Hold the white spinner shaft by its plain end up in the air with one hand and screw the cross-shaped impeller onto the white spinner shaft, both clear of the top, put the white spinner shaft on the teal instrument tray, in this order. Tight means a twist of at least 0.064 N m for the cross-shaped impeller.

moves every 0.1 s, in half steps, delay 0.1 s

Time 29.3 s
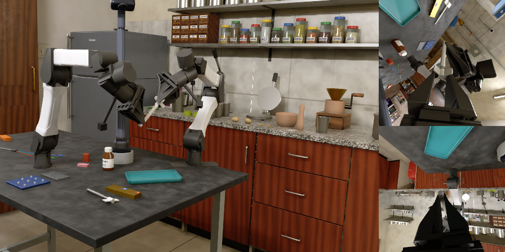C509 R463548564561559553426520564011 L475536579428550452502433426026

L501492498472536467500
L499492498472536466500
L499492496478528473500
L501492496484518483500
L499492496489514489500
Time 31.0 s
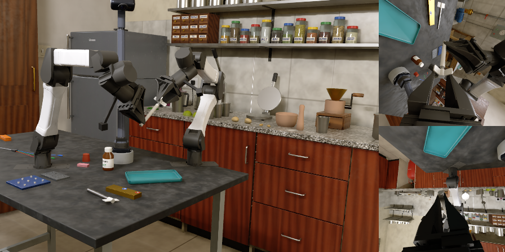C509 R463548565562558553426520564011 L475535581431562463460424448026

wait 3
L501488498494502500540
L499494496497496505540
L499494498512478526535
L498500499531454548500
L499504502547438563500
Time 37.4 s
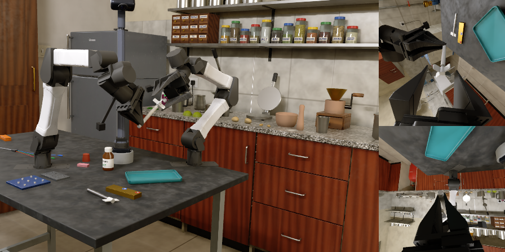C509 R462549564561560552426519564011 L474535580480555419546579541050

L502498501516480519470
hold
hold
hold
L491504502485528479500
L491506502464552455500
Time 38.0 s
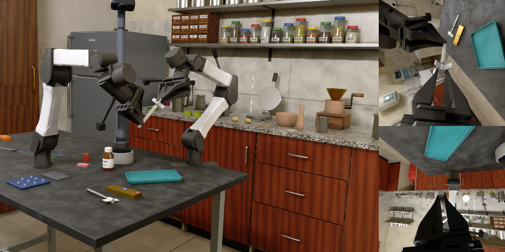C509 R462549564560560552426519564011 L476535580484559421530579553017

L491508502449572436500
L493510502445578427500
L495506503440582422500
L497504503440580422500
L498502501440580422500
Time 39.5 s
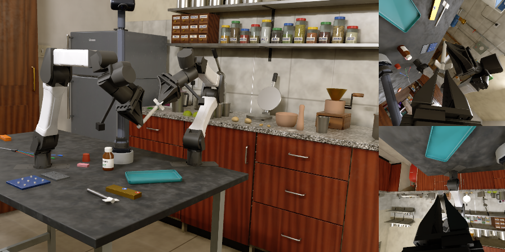C509 R462549563561561551426519565011 L476536580429556457483427434017

L495494495487518486540
L496494499497504497519
hold
hold
L498496499503496505500
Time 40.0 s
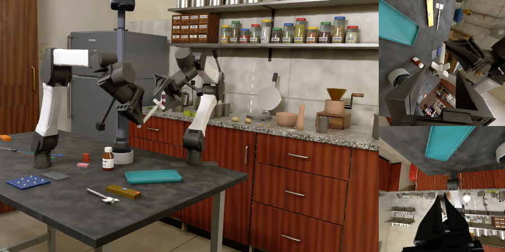C509 R462549563561561552426519565011 L475536580432562462459424450071

L500496500518476526500
L500496500532452550500
L500504500546434568500
L499504502554426575500
L500504500558422578500
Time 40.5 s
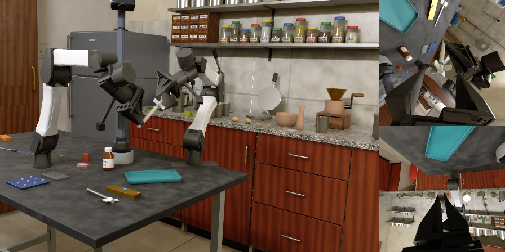C509 R462549563561560552426519565011 L475535580427550453497429429071

L500502500556422575500
L498504501558424576500
L499500502558424578500
L502498501558422578500
L502498501558420578500
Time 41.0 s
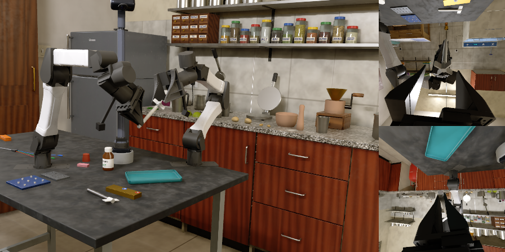C509 R462549563561560552426519565011 L474535580439533428575494434071

L501502498560420576500
L499504496561422574500
L499502496563420575500
L501496498560420576492
L501496498553426570500
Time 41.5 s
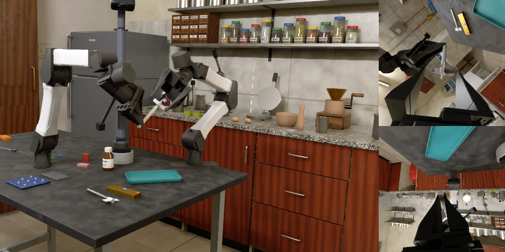C509 R462549563561560552426519565011 L474536580469544416575565506071

L501496496547434563460
L501498498531460539460
L500496500514482518470
hold
L499502504501504498500
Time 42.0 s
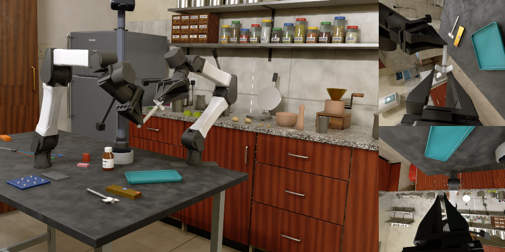C509 R462549564560561552426519564011 L474535579483559421530580552030

L498504506485524477500
L498504508466550456500
L497510503451566435500
L497508503444576425500
L499506504441580420500
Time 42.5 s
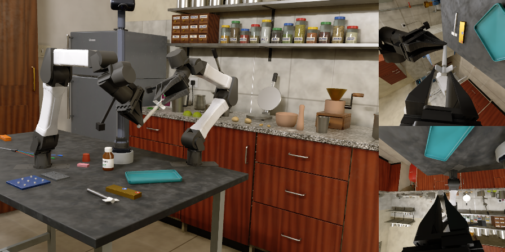C509 R462549564560560552426518565011 L474535580475548416560576526030

L501502502439580419500
L504500501438580421500
L502498501436580421500
L502496499438580423500
L501496496440580424500
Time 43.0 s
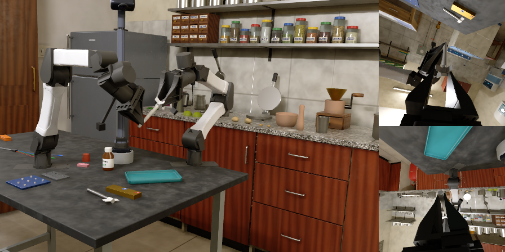C509 R463549564561559552427518566011 L475536580446535423584514448030

L499494496442580424500
L497492495440580424500
L496490493441580426500
L493490494441580426500
L491490494446576432500
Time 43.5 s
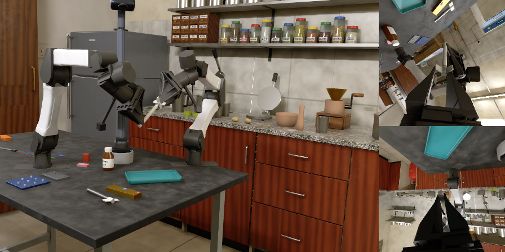C509 R463549564561559552426519565011 L476537580429547448518440422030

L491492494454566442540
L491492494470546465500
L491494495487522486500
hold
hold
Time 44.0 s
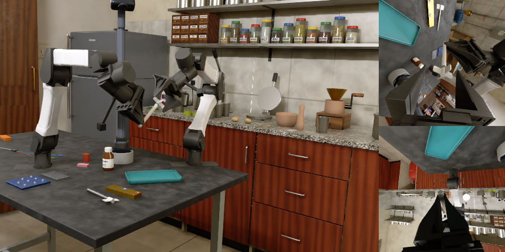C509 R463549564561559552426520564011 L475537579432563462459425449070

hold
L494494498514478525500
L491498494530454550500
L491504494542440565500
L496508501550434569500
L497504503553432570500
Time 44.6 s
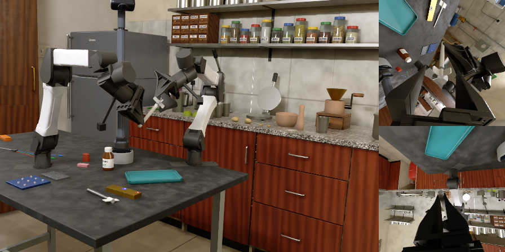C509 R463549564561559552426520564011 L474536578427551453495429430070

L500502500555428571500
L500502500553430570500
L500502500553428570500
L498502499553428572500
L498500499553426572500
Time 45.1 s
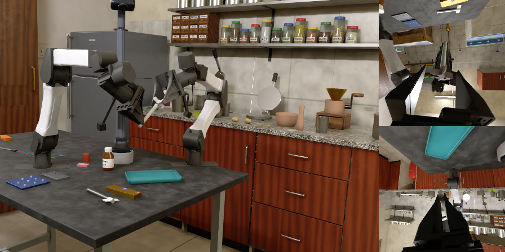C509 R463549564561559552426520564011 L474536579437535431569486429070

L501502498553426570500
L501502498556426569500
L500502500556428569500
L499498498557426571500
L501496498555426571500
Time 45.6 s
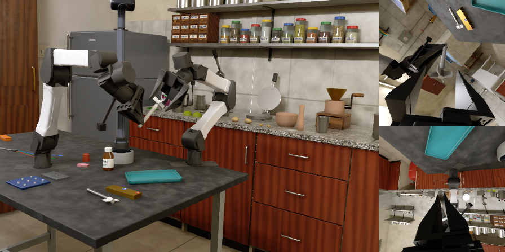C509 R463549564561559552426520564011 L473537579464541416582556492070

L501496498555426571492
L500496500549432565500
L499496502543440557460
L499496502527460536460
L503502503517482515470
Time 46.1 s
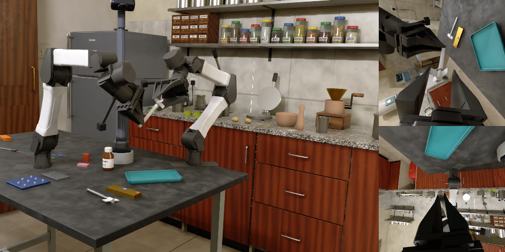C509 R463549564561559552426520564011 L473536578482560422526579555039

hold
L506512508504504493500
L508512508488520474500
L509514506469542452500
L507518504456560434500
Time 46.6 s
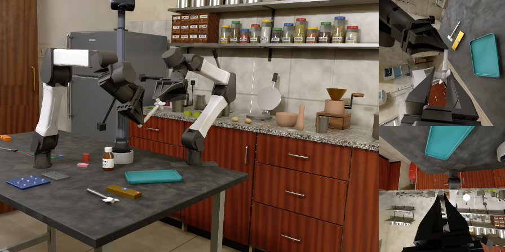C509 R463549564561559552426519565011 L473534578482560422521580556030

L505516503449568426500
L508512500444570423500
L509508496442570422500
L510504494440570424500
L510496492437570425500
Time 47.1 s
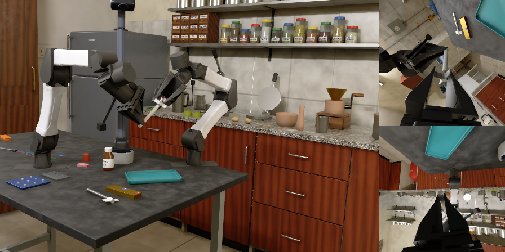C509 R463549563562559552427519565011 L473537579463542417580560495030

L507492489439570428500
L503488488441570428500
L501486488438572429500
L500482485438574431500
L497478487438576431500
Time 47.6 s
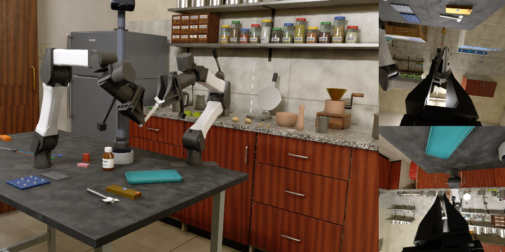C509 R463548563562559552427520565011 L474539580439538431572490431030

L493476488439576436500
L489476489439580436500
L486474490441580436500
L484476491445576442500
L481478493453568452540
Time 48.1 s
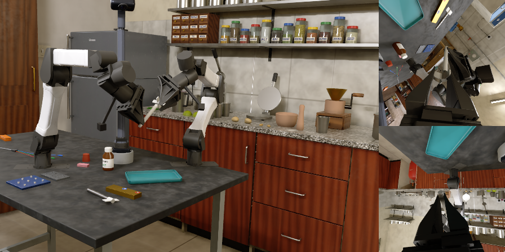C509 R463548563562559552426521564011 L476539579431555453496433426030

L480480497468548473500
hold
L485486502495510503500
L486488505502502509500
L488490505515482529500
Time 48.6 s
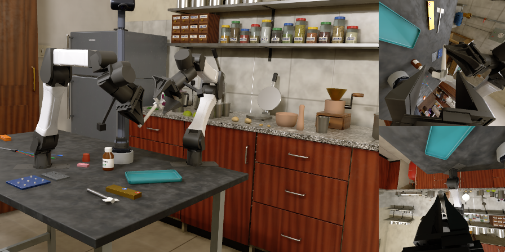C509 R462549564561559553426520564011 L476537578433563461459425448070

L491492502531456554500
L493498502545436570500
L499502504554426575500
L500502500556424575500
L500504500558424576500
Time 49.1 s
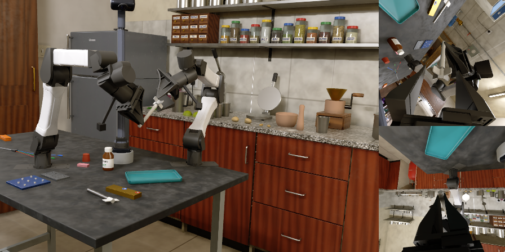C509 R462549564561559553426520564011 L474536578427545448516438423070

L500504500558424578500
L500502500558424576500
L499500502558422578500
L501496502558420578500
L501502498560420576500
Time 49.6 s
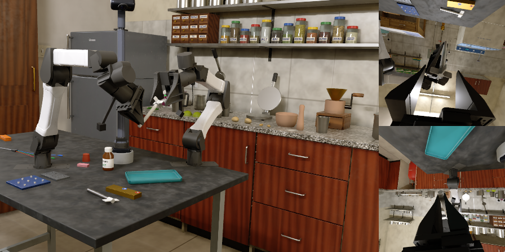C509 R463549564561559553426520564011 L474536579444533424582511444070

L501506498561420574500
L499500496561420574500
L499496496558420576492
L499494496555426573500
L500498500547436563460
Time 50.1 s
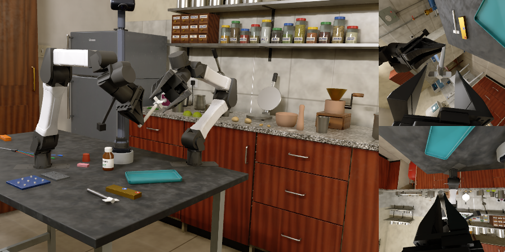C509 R463549564561559553426520564011 L474537578474548416565573522062

L502498501531458539460
L501500502514480516490
L501500502505494503490
L501500502502498501490
hold
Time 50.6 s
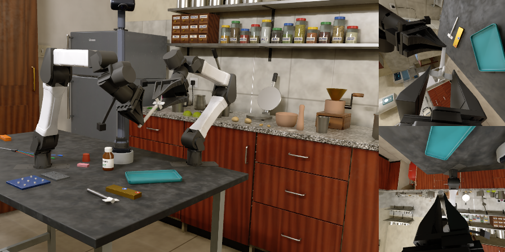C509 R463549564561560552426520564011 L473536578483560422530579553049

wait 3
L502498501483524479500
L502496499463550455500
L501500498449568435500
L501500498441574428500
L501498498436578423500
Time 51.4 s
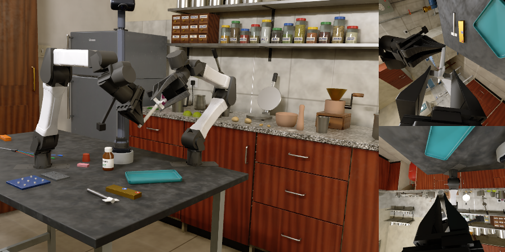C509 R462549564561560552426519564011 L474537578472548417567572519049

L502496499434578422500
L502494501434580422500
L502492501435580425500
L498492499437578425500
L498492499439580426500
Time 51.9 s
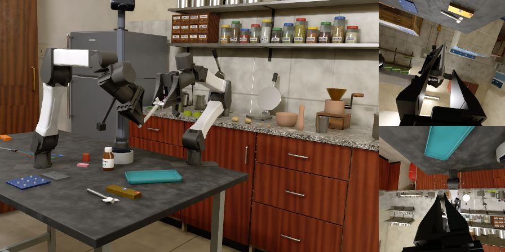C509 R462549564561560552426519564011 L474538578444536425581506442049

L498488499437582425500
L498486499441582426500
L496486499441582428500
L494486498441582428500
L492488498444576433500
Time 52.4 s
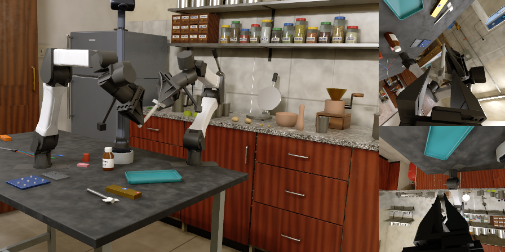C509 R463549564561560552426519564011 L475538578429549450509436424049

L492488498452568441521
L492490498470544465500
L492492500487520486500
hold
L496496501
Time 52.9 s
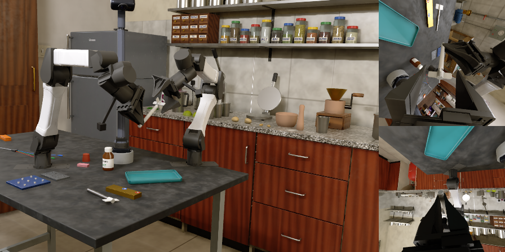C509 R463549564561560552426519564011 L474537578431562462459424449070

hold
hold
L499494502515480523500
L499494502529458545500
L498498501542440561500
L501502502547436564500
